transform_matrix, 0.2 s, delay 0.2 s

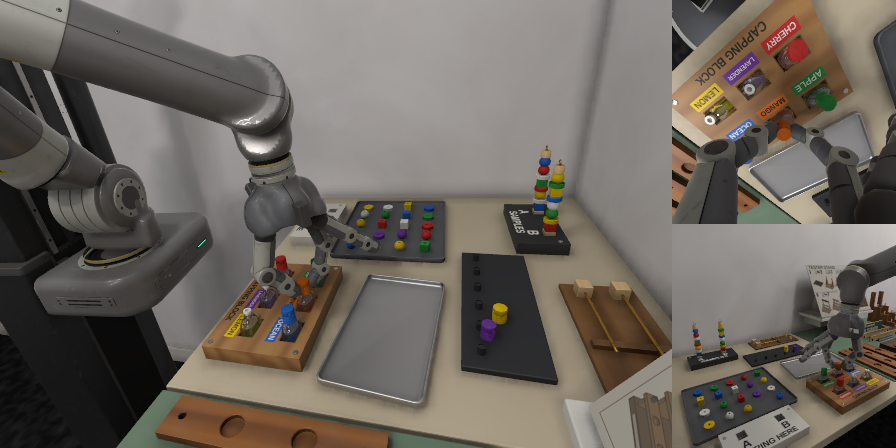R 436 -66 71, 5 5 -100, 70 71 7, 12, tips 0 -19 175, 30 126 156, 0 16 177, -30 126 156. Base. Camera 606 -521 391, -20 88 -43, 98 17 -11
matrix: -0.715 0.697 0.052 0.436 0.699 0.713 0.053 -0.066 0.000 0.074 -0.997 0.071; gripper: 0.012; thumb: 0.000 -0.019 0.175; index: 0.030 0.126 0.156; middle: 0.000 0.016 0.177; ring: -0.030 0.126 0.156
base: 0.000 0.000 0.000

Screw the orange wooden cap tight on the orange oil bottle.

matrix: 0.020 0.997 0.077 0.435 1.000 -0.020 0.004 -0.066 0.006 0.077 -0.997 0.070; gripper: 0.000; thumb: 0.000 0.008 0.161; index: 0.030 0.125 0.156; middle: 0.000 -0.026 0.152
